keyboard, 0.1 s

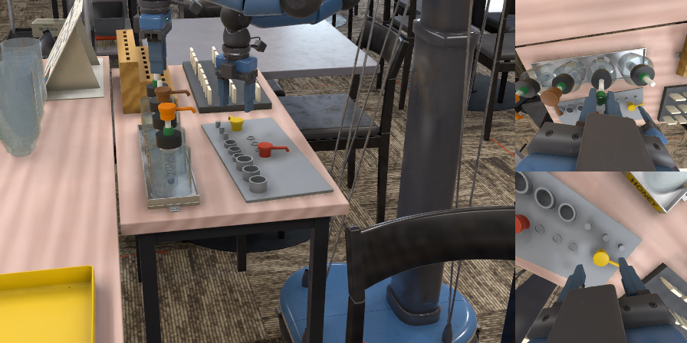R -49 619 1700, 0 100 0, -86 0 52, 63. L -219 476 1548, 0 100 0, 11 0 99, 19. Base. Camera 697, 0 43 90, 100 -1 0

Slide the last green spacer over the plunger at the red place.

R> q7 L> x3
